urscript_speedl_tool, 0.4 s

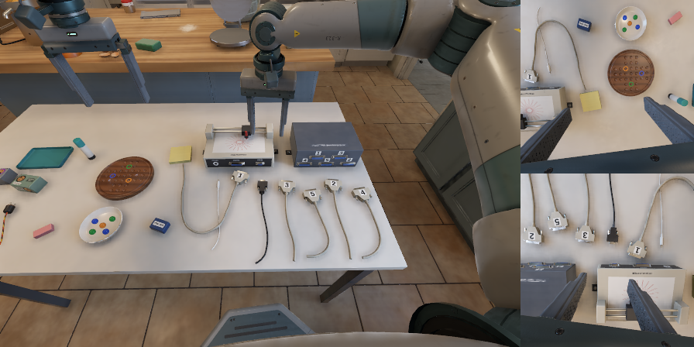R 21 407 494, 0 100 0, -99 0 12, 72. L -362 303 490, 0 100 0, -99 0 -12, 128. Camera 582, 0 78 63, 100 0 0

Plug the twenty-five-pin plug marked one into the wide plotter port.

speedl(in_tool([0.081, 0.130, 0.154, 0.01, 0.00, 0.25]), a=5) # right
rq_move(111) # right
speedl(in_tool([0.000, 0.001, 0.000, 0.00, 0.00, 0.00]), a=5) # left
rq_move(0) # left
